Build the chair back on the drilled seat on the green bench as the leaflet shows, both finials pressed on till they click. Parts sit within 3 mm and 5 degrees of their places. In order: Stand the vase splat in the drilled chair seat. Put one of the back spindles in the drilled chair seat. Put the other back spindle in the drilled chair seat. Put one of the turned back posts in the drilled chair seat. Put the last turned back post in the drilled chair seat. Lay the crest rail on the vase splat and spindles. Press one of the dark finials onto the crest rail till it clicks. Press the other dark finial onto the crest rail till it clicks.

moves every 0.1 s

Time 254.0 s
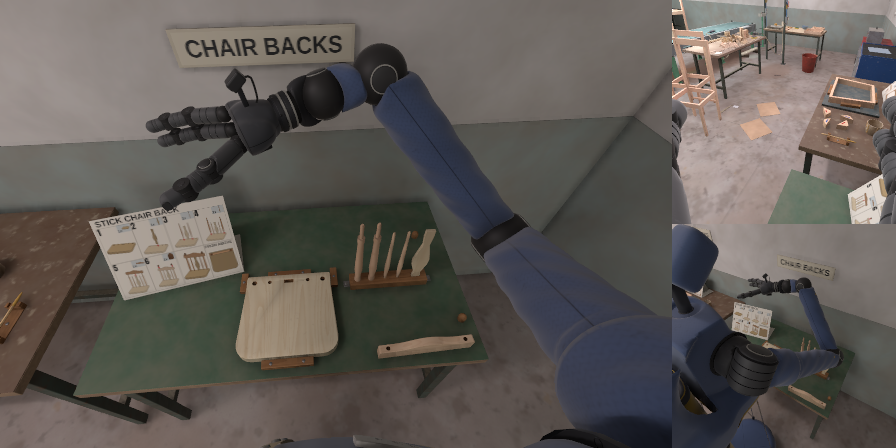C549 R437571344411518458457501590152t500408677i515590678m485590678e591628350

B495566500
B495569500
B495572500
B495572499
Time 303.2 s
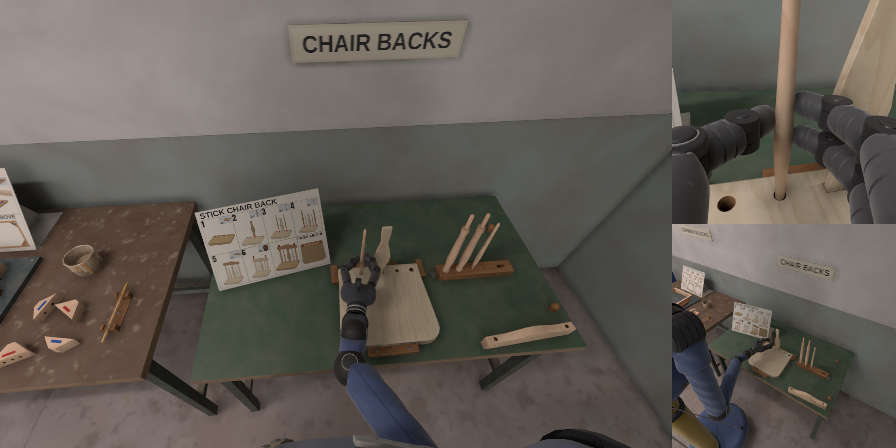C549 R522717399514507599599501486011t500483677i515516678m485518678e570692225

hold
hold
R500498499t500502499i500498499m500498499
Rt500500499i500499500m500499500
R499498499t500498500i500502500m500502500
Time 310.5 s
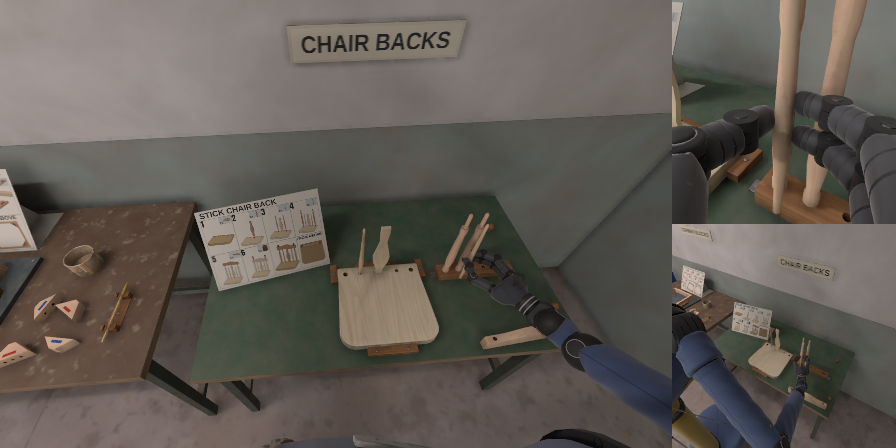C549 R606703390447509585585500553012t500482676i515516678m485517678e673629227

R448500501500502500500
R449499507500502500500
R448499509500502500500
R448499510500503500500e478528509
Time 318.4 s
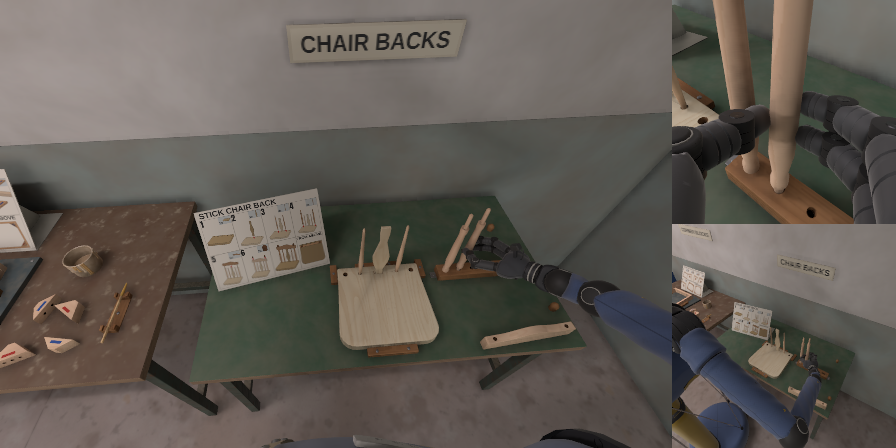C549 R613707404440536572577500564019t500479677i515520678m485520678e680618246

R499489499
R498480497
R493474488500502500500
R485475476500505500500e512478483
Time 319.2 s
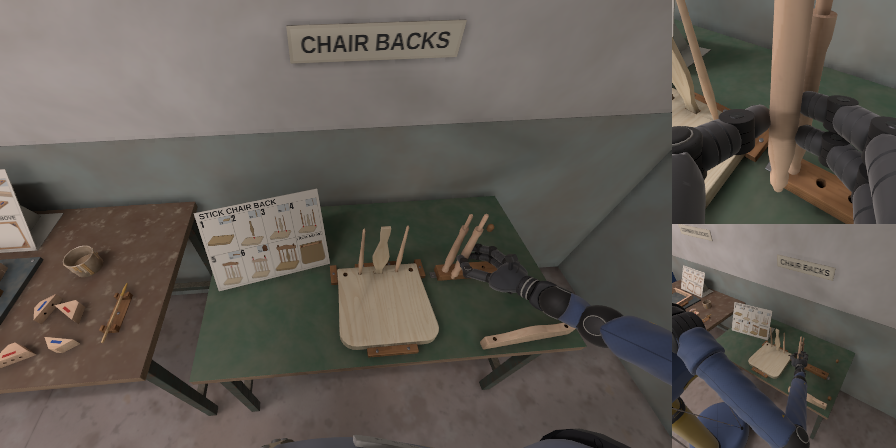C549 R600697388452537580586500552019t500479677i515520678m485520678e685609235

R446500482501512500500
R443499488501512500500
R442499492500511500500e465557487
R442499493500511500500e459559489
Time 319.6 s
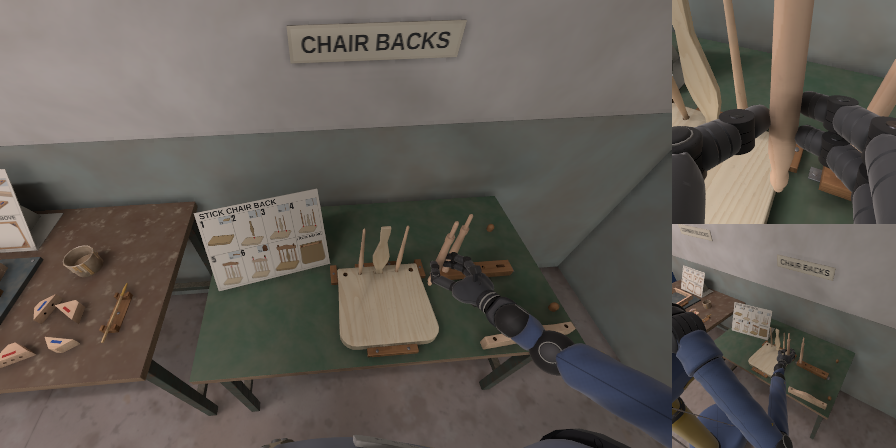C549 R580697383465536586593500538019t500479677i515520678m485520678e673630227

R444500493500511500500e453560489
R447499494501510500500e447559488
R451499495501509500500e444556489
R452500494500509500500e441553490
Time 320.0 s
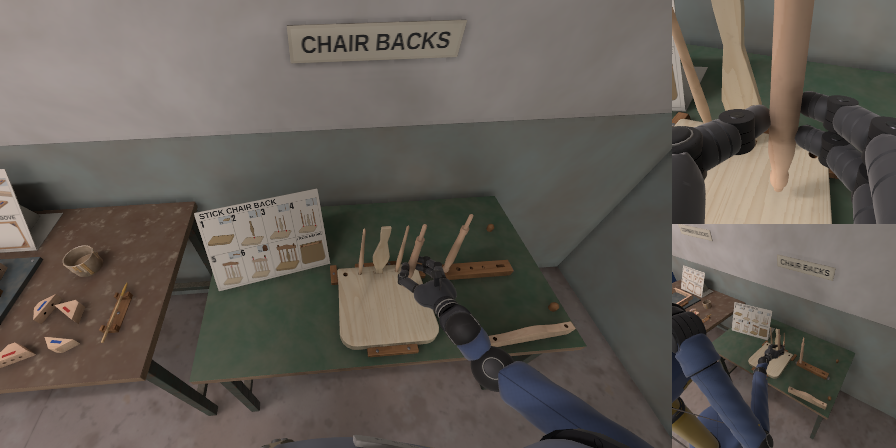C549 R556697381479536591597500522019t500479677i515520678m485520678e652655223

R451500495500510500500e444546502
R448499496500511500500e447539520
R446499498500511500500e446537532
R450500501500511500500e446534535
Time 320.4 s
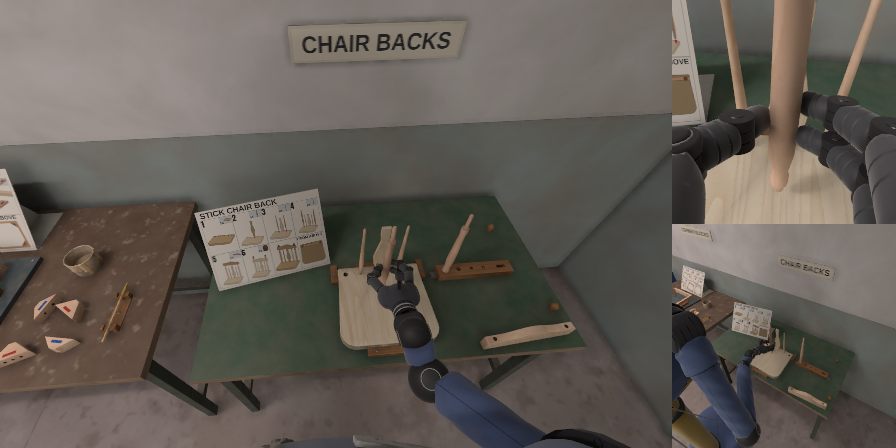C549 R536697379492536593600500508019t500479677i515520678m485520678e628673229

R454500504500510499500e443531534
R457499510500510499500e434529526
R460499519500510499500e424528521
R463499526500510500500e423524521
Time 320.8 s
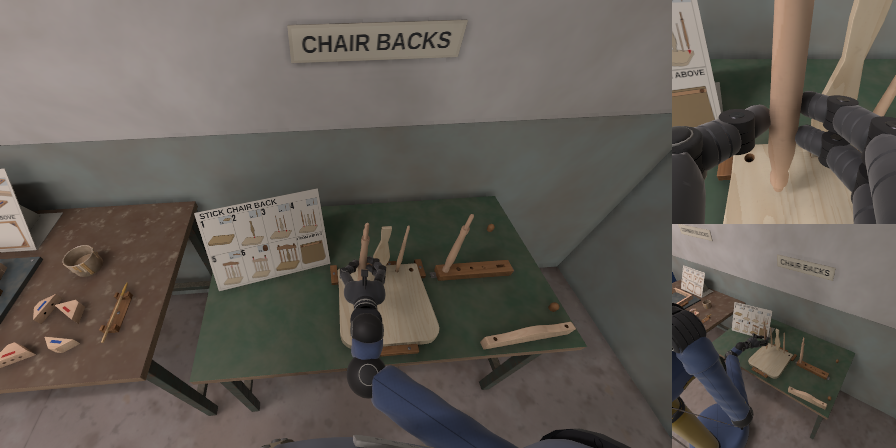C549 R518698384505536593600500494019t500479677i515520678m485520678e601685240

R468501530500510500500e430517525
R476504530500508499500e445509525
R486508524500505499500e467504519
R495510515500503500500e487501512
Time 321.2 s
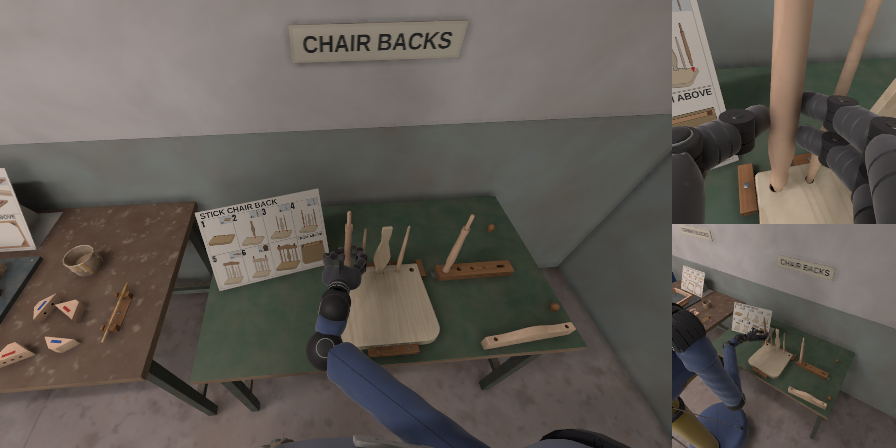C549 R509700396516536592599500483019t500479677i515520678m485520678e579690249

R500506506e499500506
Re501500502
hold
hold
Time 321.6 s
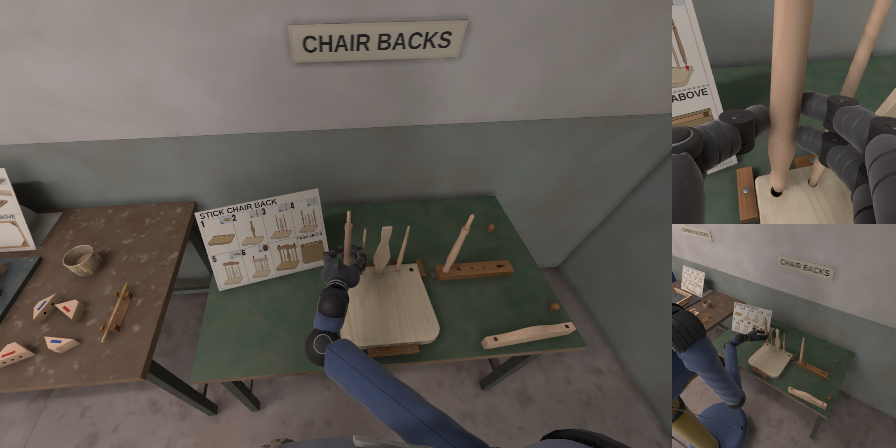C549 R508702398517537592598500482019t500479677i515520678m485520678e577690251

R498504499
R497509499
R498512498
R499512499
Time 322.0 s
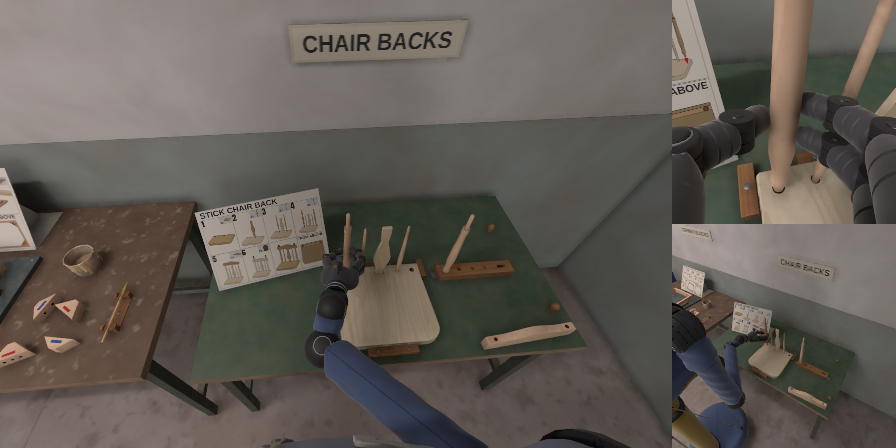C549 R508705398517537592598500482019t500479677i515520678m485520678e577691250

R499514499
R499513500499499500500e505499501
R499508499e505499502
R500502499e503499502
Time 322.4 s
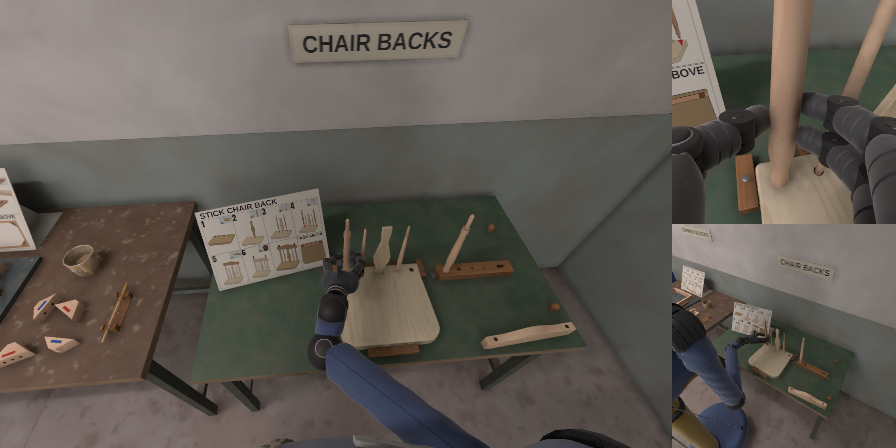C549 R508711398516537591598500483019t500479677i515520678m485520678e578690250

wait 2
Rt500506498i500496499m500495498
R499498499t500502500i500499500m500498500
Rt500499500i500501500m500501500
Rt500498500i500502500m500502500
Rt500497500i500503500m500504500
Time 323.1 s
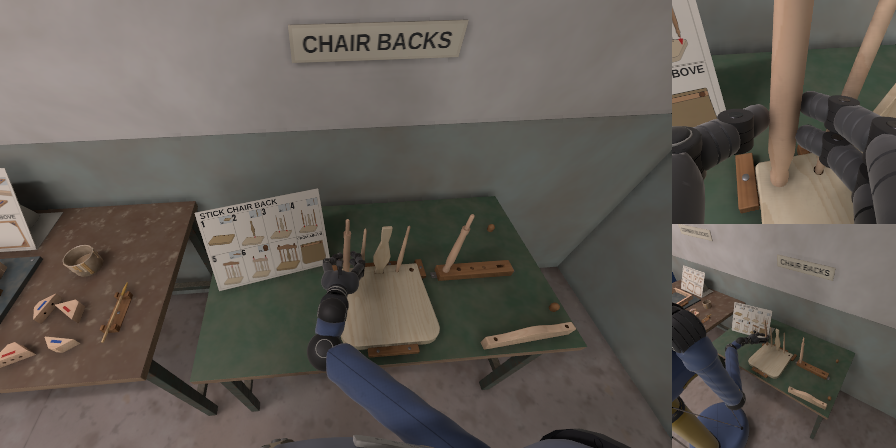C549 R508711398516537591599500483022t500477677i515521678m485522678e578690250

Rt500496500i500504500m500505500
Rt500493500i500507500m500507500
R499498498
R498497491i500505500
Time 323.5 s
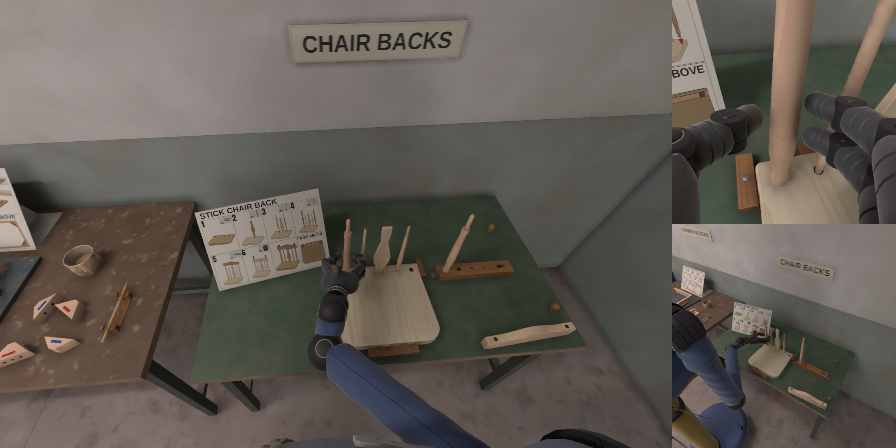C549 R508711398516537591599500483034t500471677i515527678m485528678e579690250

R497496482
R499495469e507500480
R506494462501499500500e518498475
R524495471501496500500e544493478
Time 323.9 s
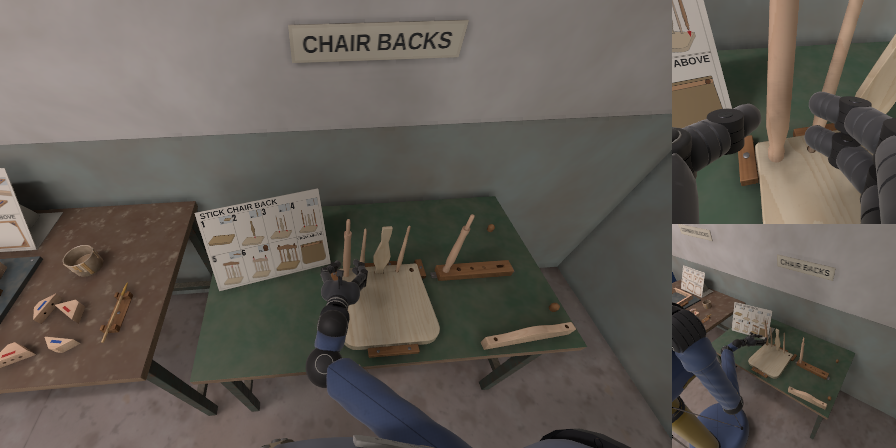C549 R509709386515537592599500484037t500469677i515529678m485529678e582690242

R542497485500494500500e560487477
R554498495500492500500e560483465
R556498497501492500500e552482453
R555497497501492500500e545480451
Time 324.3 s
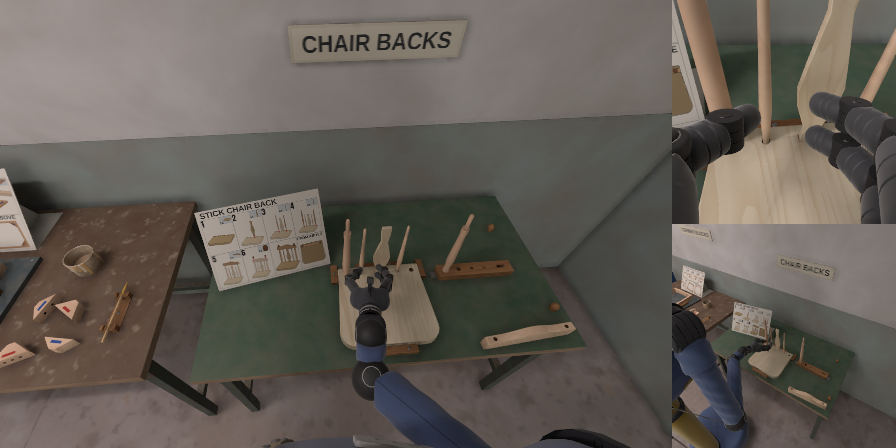C549 R528709383506537592600500493038t500469677i515530678m485529678e604684228

R555497498501491500500e542478453
R556498500501491500500e548474464
R557498502501491500500e563466484
R557498505501491500500e574458499
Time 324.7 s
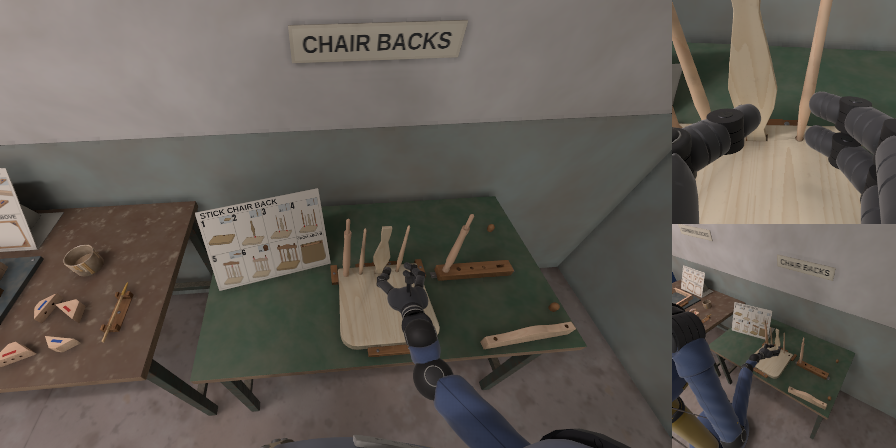C549 R552708383495537593600500505038t500469677i515530678m485529678e623674214

R558498507500491500500e575452507
R557498508500491500500e569451509
R556497509500491500500e562450511
R555497511500491500500e556451513
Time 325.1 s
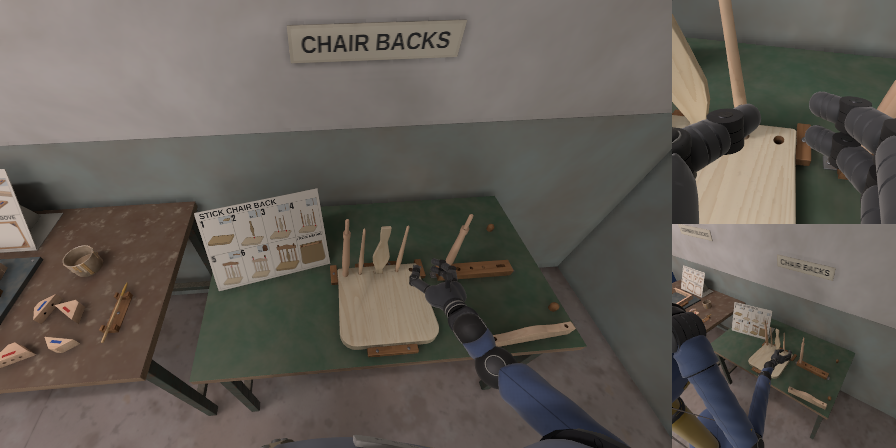C549 R575708386484537592598500518038t500469677i515530678m485529678e650655217

R555496512500491500500e549452514
R553497511500492500500e541456513
R548497510500493500500e533462512
R537498508500494500500e524471510
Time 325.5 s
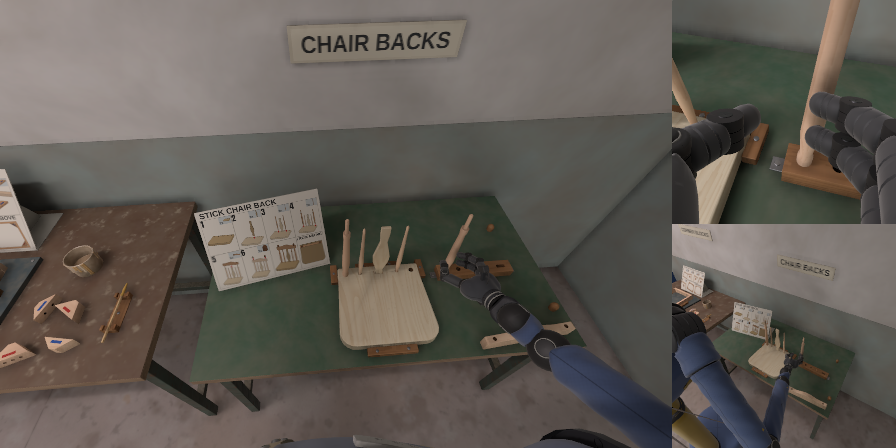C549 R597707391473537589596500529038t500469677i515530678m485529678e667637222

R525498505500496500500e515481507
R512498502e508490504
R504498500
hold
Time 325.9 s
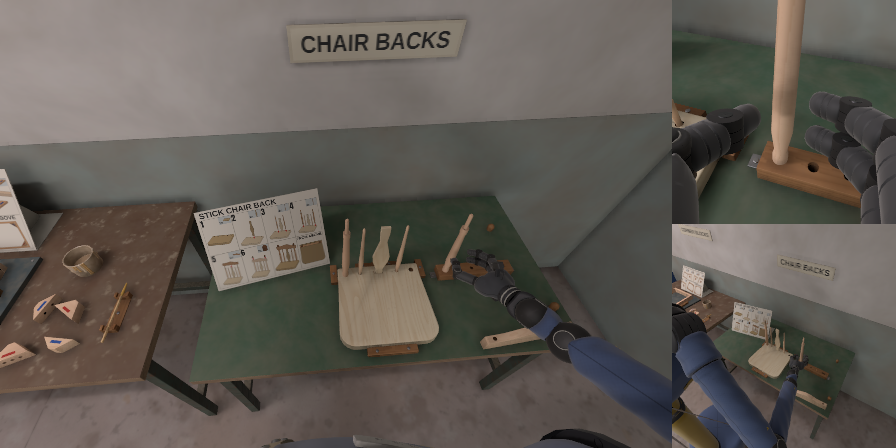C549 R604707393470537588595500532038t500469677i515530678m485529678e671632224

hold
R497502505
R495506511t500504500i500496500m500496500
R493507515t500504499i500497499m500497499
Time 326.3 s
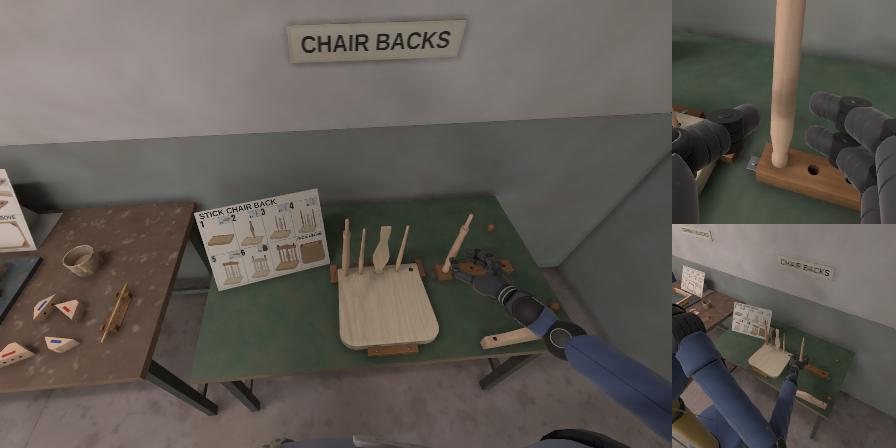C549 R603708395470537588595500532037t500470677i515529678m485529678e670635226

R493505516t500503500i500496500m500497500
R494503515t500503499i500498499m500498499
R494502512t500503500i500497500m500497500
R497500507t500505500i500495500m500496500
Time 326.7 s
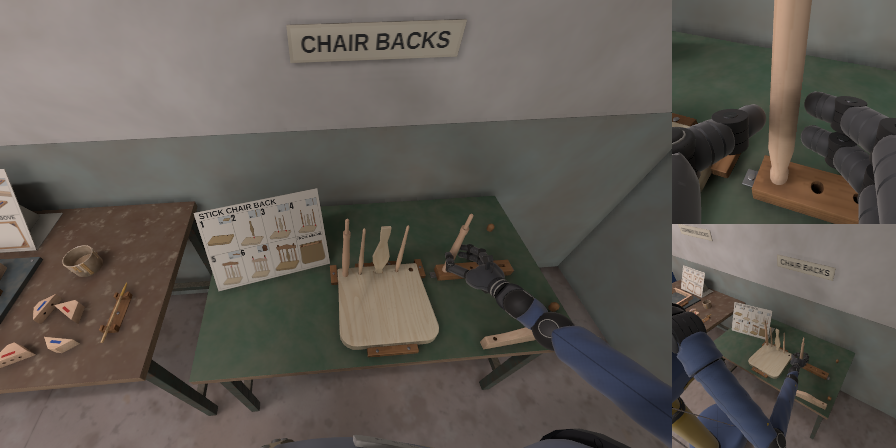C549 R601711402470536588595500532029t500474676i515525678m485526678e666640230

R498499502
Rt500504500i500496500m500496500
Rt500505500i500495500m500496500
Rt500499500i500499500m500496500
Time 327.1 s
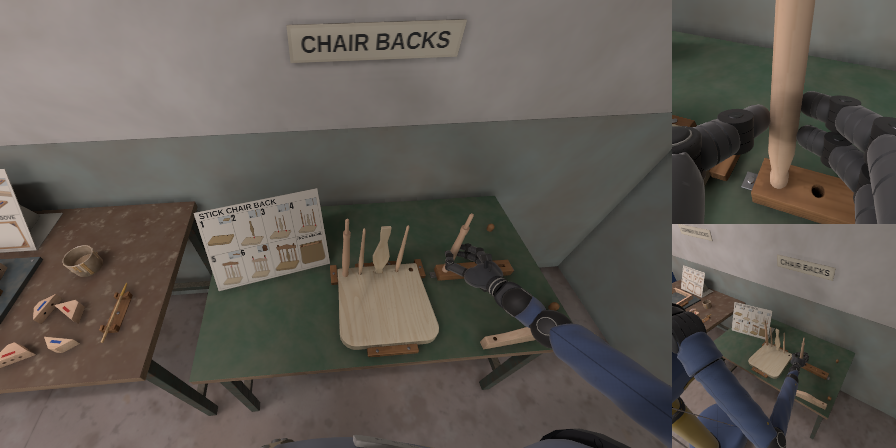C549 R601711403470537588595500532021t500478677i515521678m485522678e666640231

Rt500502499i500499499m500499499
R499499500t500505498i500497499m500497499
Rt500509497i500495498m500496498
R499498499
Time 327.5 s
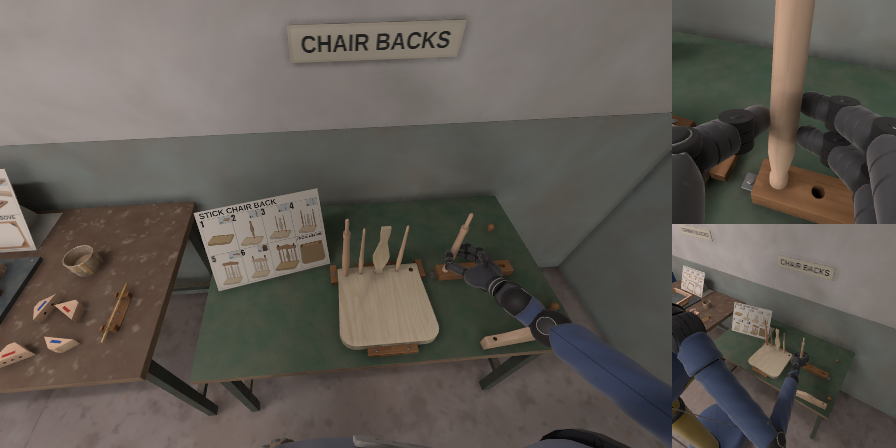C549 R600711403470537588595500532020t500479676i515521678m485521678e665641231

R499494499i500494498m500495498
R499490499
R499487499
R499488499
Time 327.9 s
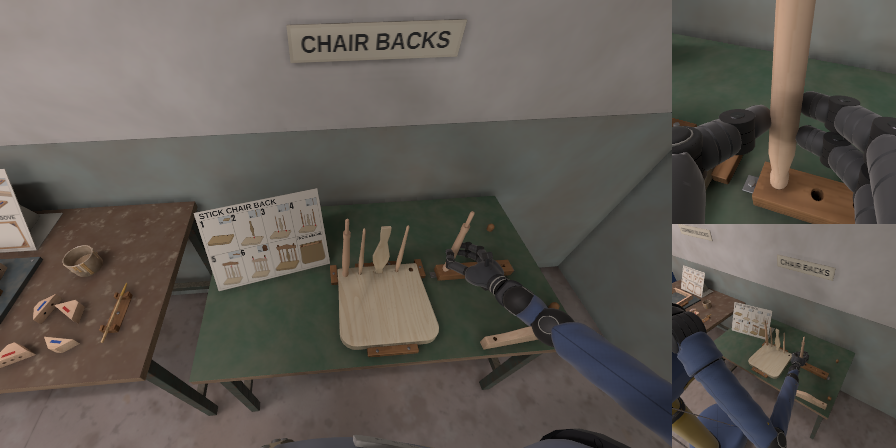C549 R600708403470537588595500532019t500479676i515521678m485521677e666639231

hold
R499496499
hold
hold
R500491499e505493502
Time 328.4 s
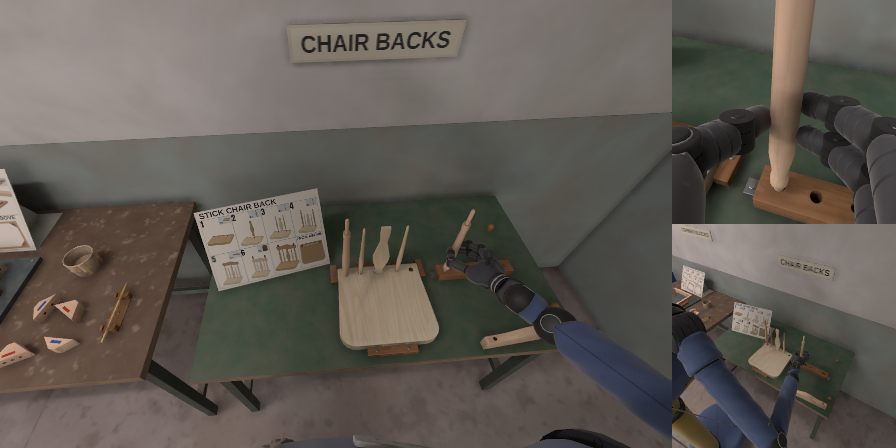C549 R600707403470537588595500532019t500479676i515521678m485521677e667639231

R498483499e508489503
R492476499501499500500
R484475499500497500500
R470481498500495500500
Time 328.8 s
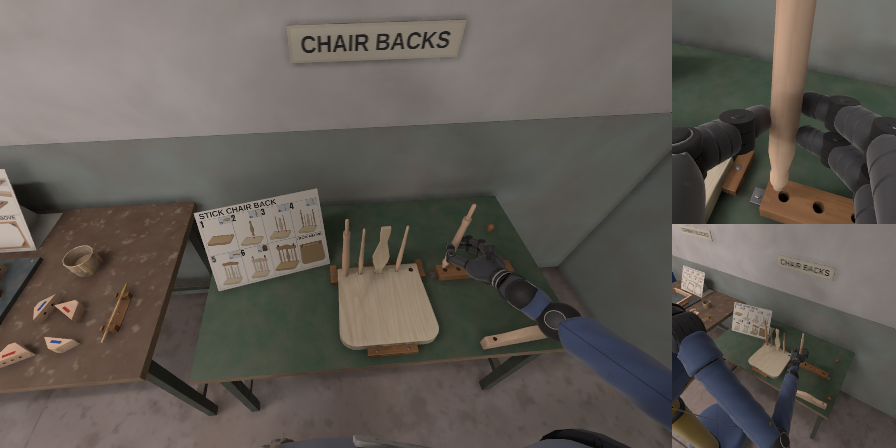C549 R597699402469537588594500534019t500479676i515521678m485521677e670635232

R458492497500494500500
R451499497500494500500e489515510
R453501497500494500500
R459503499500494500500
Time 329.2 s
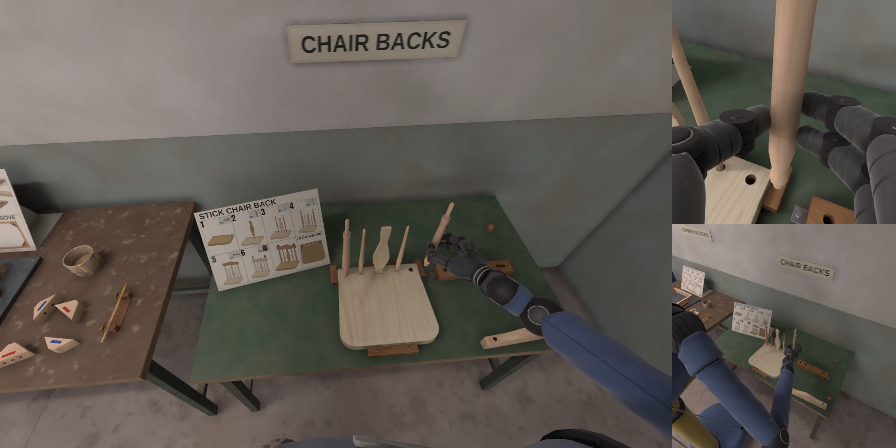C549 R579697402462537585591500541019t500479676i515521678m485521677e666640236

R468506500500495500500
R479507504500497500500
R488509505
R495505504
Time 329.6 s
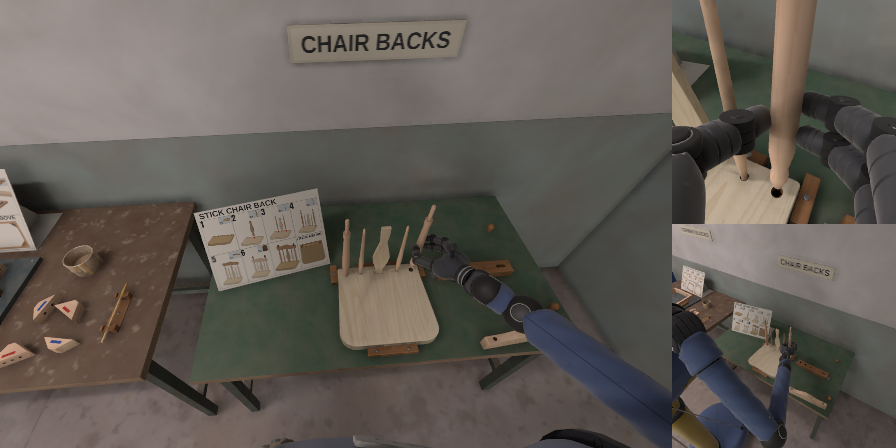C549 R569701403458537583589500545019t500479676i515521678m485521677e661646239

hold
hold
hold
R501501495
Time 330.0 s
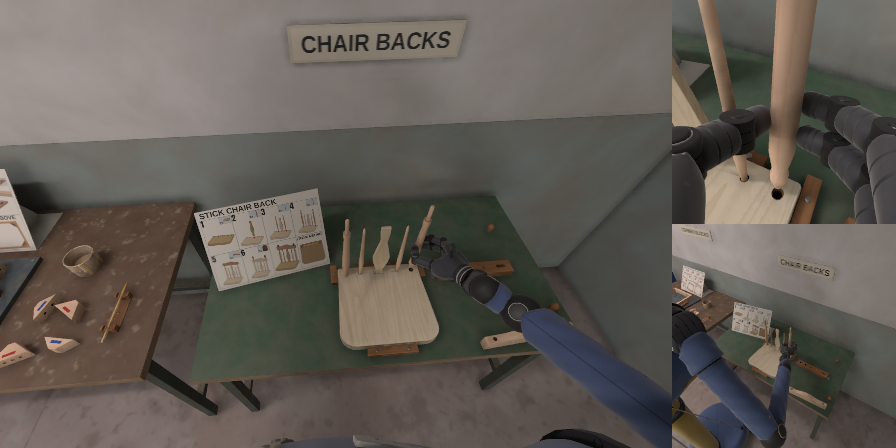C549 R569702404458537583589500546019t500479676i515521678m485521677e660647239

R502504492
R502507493
R500508497
R498510499499500499500
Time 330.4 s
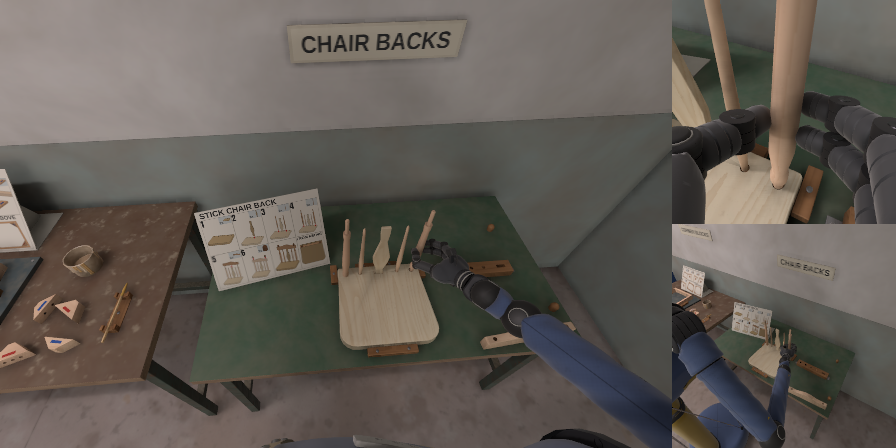C549 R570706402458537583589500546019t500479676i515521678m485521677e660647237

R497511500e499502505
R497511501498500498500e499502506
R498511502498500498500e497502506
R498505501e498501503
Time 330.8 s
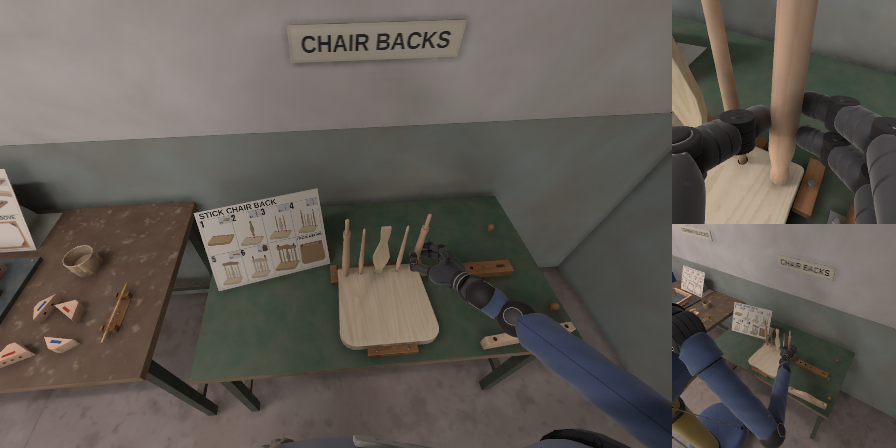C549 R569710402458540582589499546019t500479676i515521678m485521677e659648239

Re500500501
R499499498
hold
Rt500505499i500495499m500497500
R499498499t500502500i500498500m500499500
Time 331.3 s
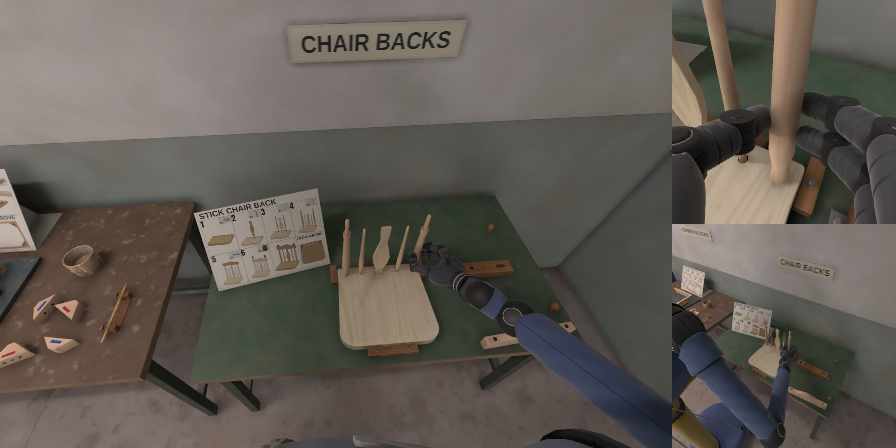C549 R569711402459540582589499546019t500479676i515521678m485521677e659649240

Rt500499500i500501500m500501500
R499497499t500498500i500502500m500502500
Rt500497499i500503499m500504499
Rt500496500i500504500m500505500
